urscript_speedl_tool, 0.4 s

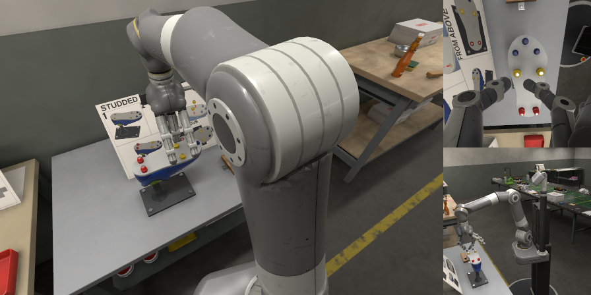R -150 438 492, 0 100 0, 39 0 -92, 21, tips 0 -23 176, 30 124 157, 0 21 178, -30 124 157. Base. Head -14 46. Camera 693, 0 72 70, 100 0 0

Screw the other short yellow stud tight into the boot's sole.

speedl(in_tool([0.000, 0.000, 0.000, 0.00, 0.00, 0.00]), a=5)
rq_move(23)
set_thumb([0.000, -0.157, 0.005])
set_index([0.000, 0.000, 0.000])
set_middle([0.000, 0.156, 0.004])
set_ring([0.000, 0.000, 0.000])
set_base([0.000, 0.000, 0.000])
set_head([0.00, 0.00])
